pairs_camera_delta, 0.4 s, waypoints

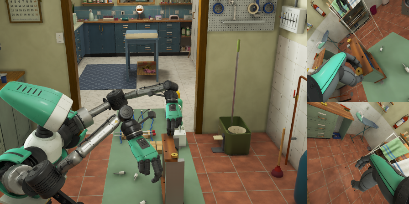R -13 246 1099, 1 93 37, 65 27 -71, 44, tips 15 17 124, 24 76 125, 7 76 125, -10 40 66, -21 39 60. L 81 143 1563, 2 92 38, -6 -38 92, 20, tips 15 -29 124, 24 -64 125, 6 -64 125, -10 -43 56, -22 -42 51. Base. Camera 984, -1 -93 -37

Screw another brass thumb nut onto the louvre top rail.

R: position x=+0 y=+0 z=+1 rotation rx=+0.0 ry=-0.2 rz=+0.0 thumb thumb_x=+0 thumb_y=+0 thumb_z=+0 index index_x=+0 index_y=+0 index_z=+0 middle middle_x=+0 middle_y=+0 middle_z=+0 ring ring_x=+0 ring_y=+0 ring_z=+0 little little_x=+0 little_y=+0 little_z=+0 | L: position x=-1 y=+3 z=+1 rotation rx=-0.1 ry=+10.7 rz=+4.6 grip=-14 thumb thumb_x=+2 thumb_y=-16 thumb_z=-5 index index_x=-2 index_y=+9 index_z=-3 middle middle_x=+0 middle_y=+6 middle_z=-2 ring ring_x=+0 ring_y=+1 ring_z=+0 little little_x=+1 little_y=+1 little_z=+1 | base forward=+0 left=+0 turn_left=+0.0
